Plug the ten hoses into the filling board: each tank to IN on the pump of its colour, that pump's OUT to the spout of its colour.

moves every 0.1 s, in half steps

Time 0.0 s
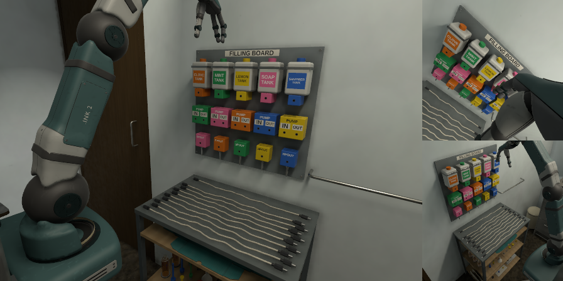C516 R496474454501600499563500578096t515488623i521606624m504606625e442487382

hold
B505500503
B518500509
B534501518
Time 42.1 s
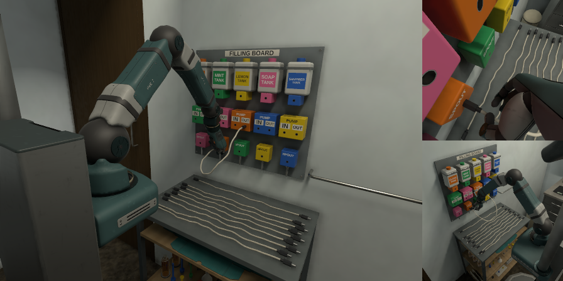C516 R505591518472569567564565460007t518532606i518562608m506544573e465481432

R455432433497484495500m500500501
R451432434497480493500
R452434430498476491500
R457438423496474491500
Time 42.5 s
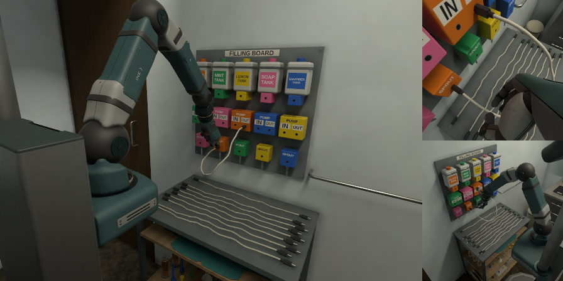C516 R495577504467571562572562468006t518532606i518562608m506543574e456469417

R476448413494472489500
R498460405493472486500
R517472401491472486500
R528482400491474484500
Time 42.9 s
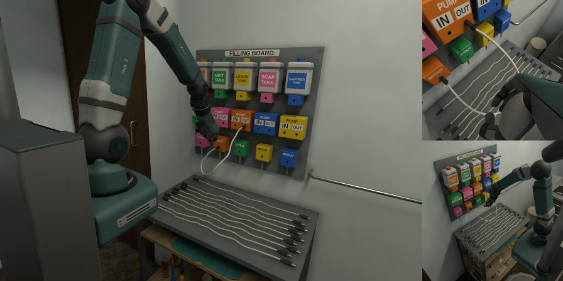C516 R493568484463577552582553481006t518532606i518562608m506543574e449462400

R532486398491476484500
R534486397489476485500
R535484395487478485500
R537484395487480485500
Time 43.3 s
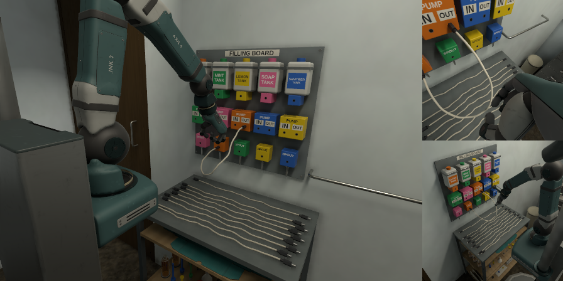C516 R499565463464584540590542492006t518532606i518562608m506543574e442459388

R539488396487480485500
R542492399487482485500
R553504405485482484500
R566518412483480484500
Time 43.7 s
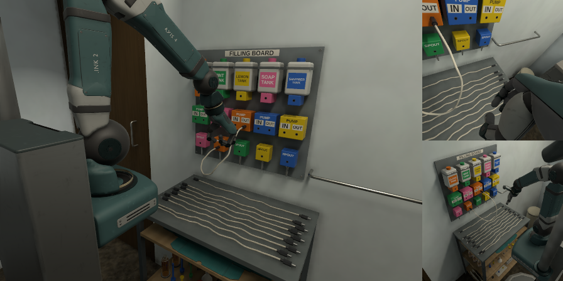C516 R507564443469591528595532501006t518532606i518562608m506543574e436459382

R578534425483478484500
R584542434483478482500
R585546439483478482500
R585548439483476482500
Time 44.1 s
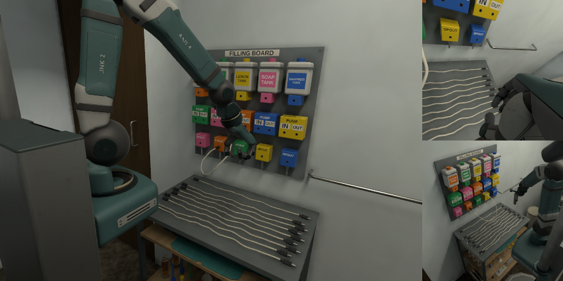C516 R523572429477596513597522513006t518532606i518562608m506543574e446459386

R585548439481476484500
R584548440481474484500
R584548440479472483500
R582548440479472483500
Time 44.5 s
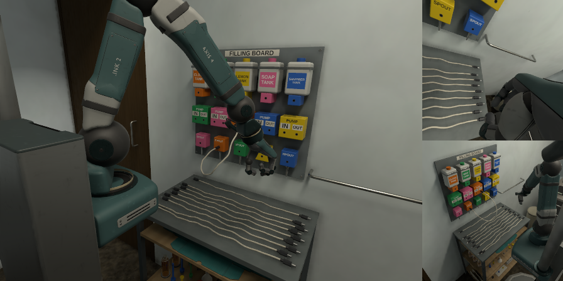C516 R538581418485599498595515526006t518532606i518562608m506543574e462463389

R582548442479472485500
R579550445477472485500
R569560454479472485500
R557574461479474483500
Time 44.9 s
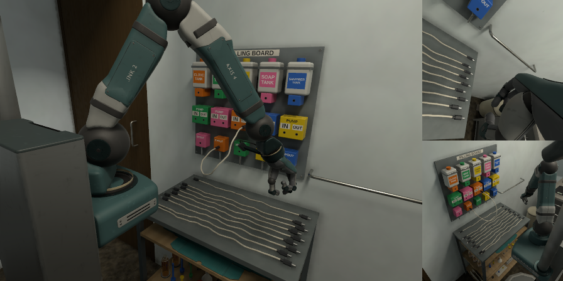C516 R556593405499598479589511545006t518532606i518562608m506543574e477469390

R538592474483476482500
R523606489485478483500
R511612498489480483500
R503612505489482483500
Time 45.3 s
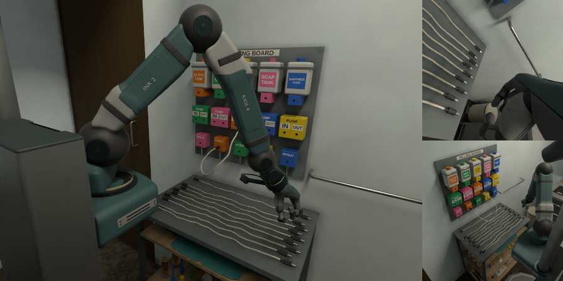C516 R562610402512595470582507557006t518532606i518562608m506543574e494482392

R499612506492484482500
R499610506492484482500
R499598506493486486500
R499578506494488489500
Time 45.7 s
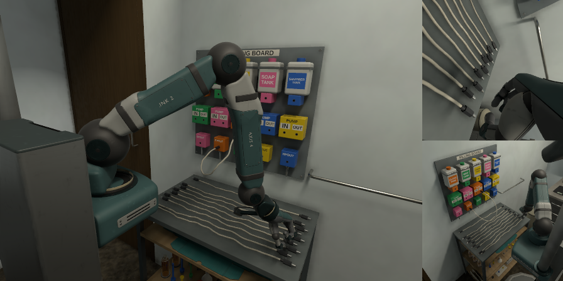C516 R563633402527590466576502565006t518532606i518562608m506543574e508500395

R499546506
hold
hold
R500500500500500500500
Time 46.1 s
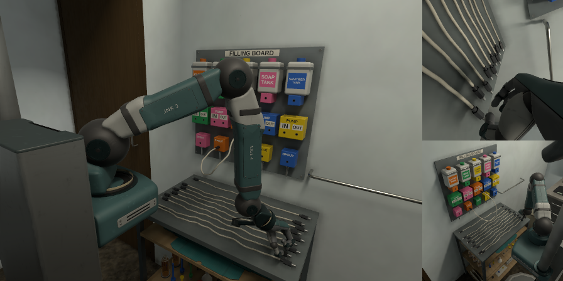C516 R563641403532588465573501568006t518532606i518562608m506543574e511505396

R500504500
R495526505500498500500
R486546507
R481542502
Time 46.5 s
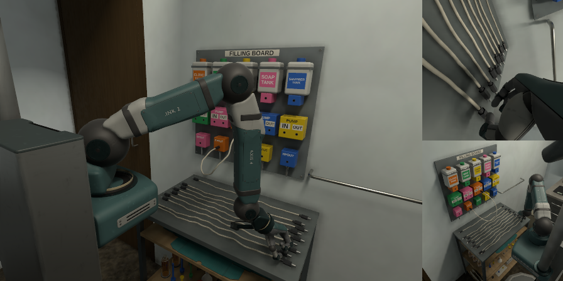C516 R562645404532588465572501569006t518532606i518562608m506543574e513510397

R479524493
R478512487500502500500
R479512483
R483508484500502500500
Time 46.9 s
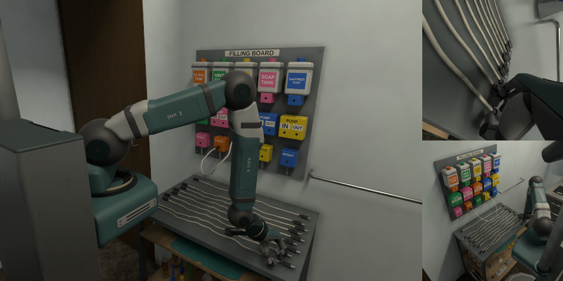C516 R557649402532588465573501568006t518532606i518562608m506543574e515513397

R487502485500502500500
R493500492
R502502502
R507504506
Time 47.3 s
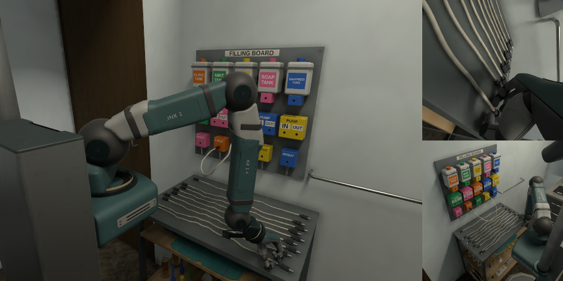C516 R556650400531588465574501568006t518532606i518562608m506543574e515514396

R505504505
R502504502
hold
R500502500i500500501
Rt500500501
Rt500505501i501496501
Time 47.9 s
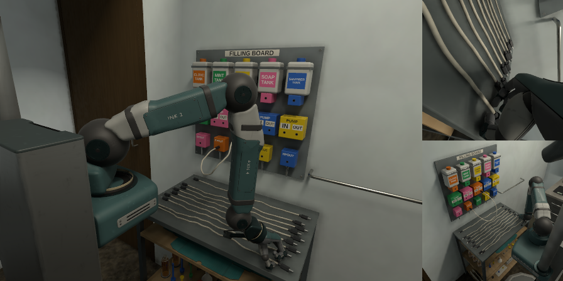C516 R556650401531588465574501568006t518532606i518562607m506543574e515514396

hold
Rt500504500i500495500
Ri500495500
Rt500501500
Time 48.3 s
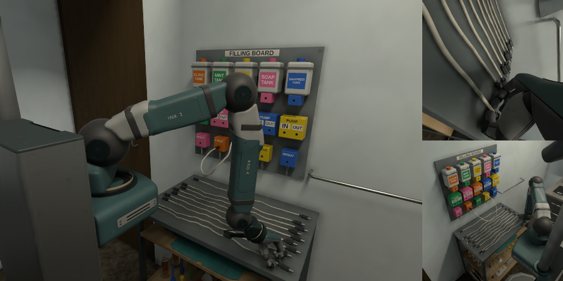C516 R557650401531588465574501568000t518536606i519557607m506544574e515514396

Rt500501500i500496500
Rt500497500i501495500
hold
Ri501495500
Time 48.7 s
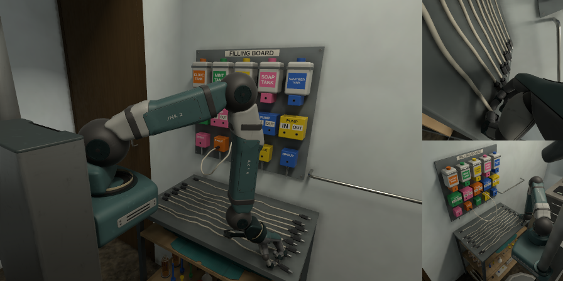C516 R557650401532588465574500568000t518534607i519553608m506544574e515514396

Ri500496500
Ri500496499
Rt500501499i500499499
Rt500508497i501494497m500500498
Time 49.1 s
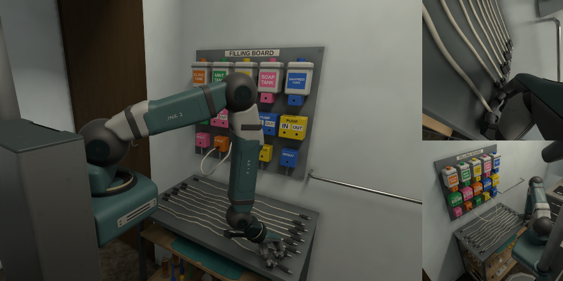C516 R557650401532588465574500568000t518533607i519552608m506544574e515514396

Rt501513493i502489493m500500497
R498502500t501517491i503486490m500500497
R498496498m500500497
R497486497m500500497
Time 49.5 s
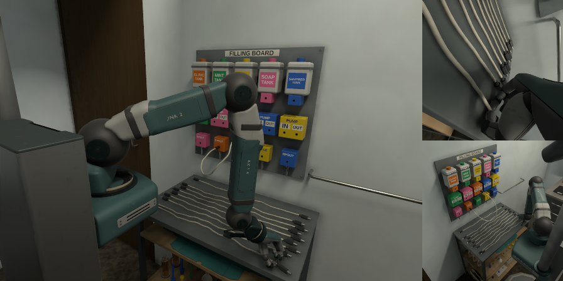C516 R556650401531588465574501568000t518536606i520551607m506544571e515514396

R499472496t501514493i502487492m500500497
R497460495t501510495i502491494m500500497
R497446493t500507497i501493496m500500497
R495442493500502500500m500500497
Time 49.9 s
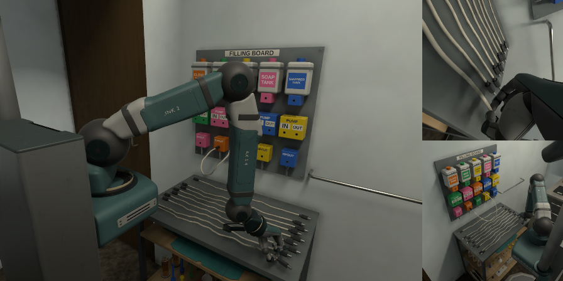C516 R556644400531588465574501568000t518535606i519551608m506544567e512506395

R497460495m500500497
R498484498m500500497
Rm500501498
hold
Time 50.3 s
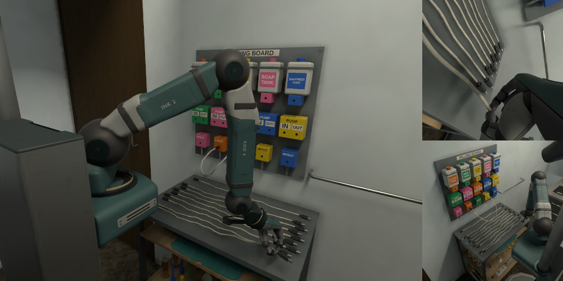C516 R555637399531588465574501567000t518535607i519551608m506544563e509501394

hold
R503472513491488502500
R509446526483476504500
R509432533479470504500t501509496i502492495
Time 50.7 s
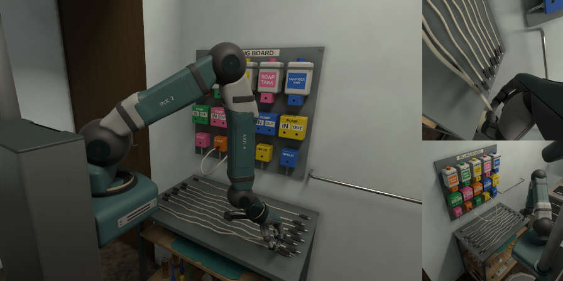C516 R556632402533586462568506573000t518535607i519551608m506545563e506496395

R507434532479470504500t501508496i502492496
R507434532478470506500
R509434535478470506500
R509432535479470504500
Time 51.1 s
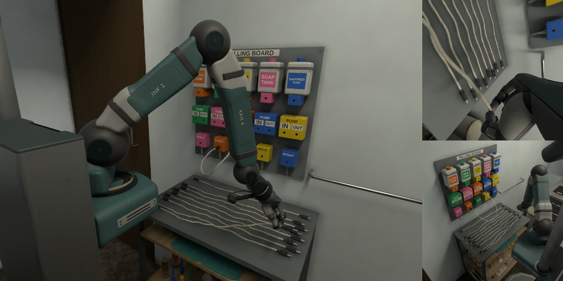C516 R558618408539581457551520584000t518535607i519551608m506545563e496485397

R507432534481468504500
R507432532481470504500
R509434533481470504500
R509434533481468504500
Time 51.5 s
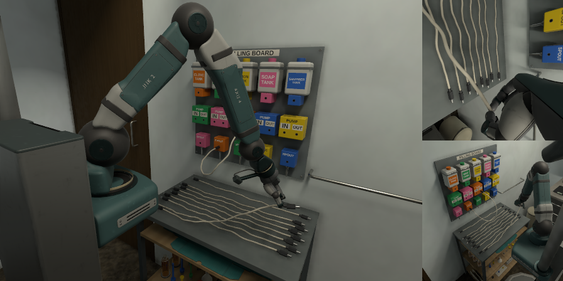C516 R560604415547576455530533589000t518535607i519551608m506545563e486477398

R511434535481468504500
R513434535481468504500
R517436536481468502500
R521438537483468502500
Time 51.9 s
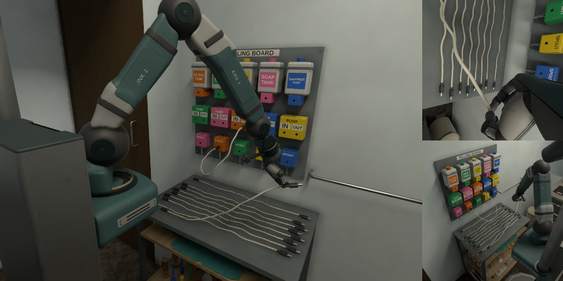C516 R563590422556571457508546588000t518535607i519551608m506545563e479472398

R522438540483468502500
R522438540483468504500
R522438540483468504500
R524438540483468502500
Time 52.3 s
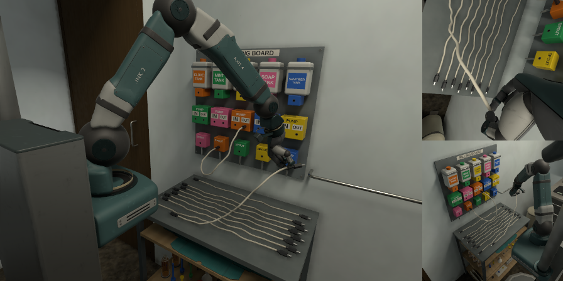C516 R568577430563568463487557581000t518535607i519551608m506545563e476471399

R524438540483466502500t501509495i502492494
R524438540483466502500t501511494i502490493
R524438540485468503500t501509496i502492495
R526438540485468503500t501511495i502490494
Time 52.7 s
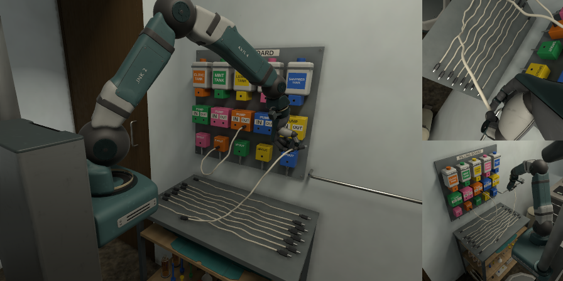C516 R574563439570565471467565568000t518535607i519551608m506545563e477471402

R526440542485466503500t501508496i502492495
R522454550485466505500
R520472558487468505500t501509495
R517506571489470506500t501511494i502490493
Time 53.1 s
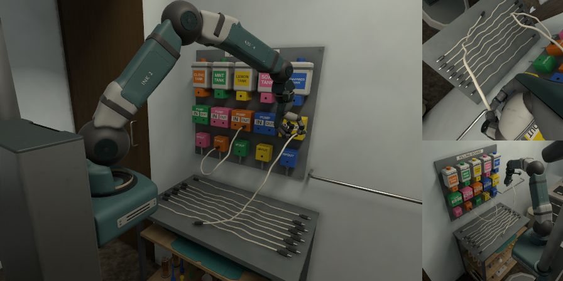C516 R578554450574565482451570551000t518535607i519551608m506545563e481475406

R511534580490472506500t501512493i502489492
R507546573492476507500t501514492i503487491
R504542558495482505500t502515491i503486490
R499526533t501514492i502487491
